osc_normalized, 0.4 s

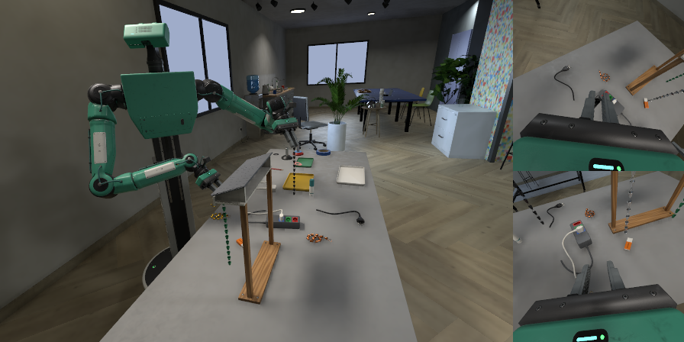R 444 161 933, 63 49 -60, 62 -78 1, 32. L 527 479 1128, 67 4 -74, 6 -100 0, 14. Base. Camera 1486 -134 1433, -86 38 -35, 42 91 -5

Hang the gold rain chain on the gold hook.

[-0.262, 0.064, -0.434, -0.104, 0.147, -0.058, 0.41, 0.000, 0.000, 0.000, 0.000, 0.000, 0.000, 0.86, 0.000, 0.000, 0.000]
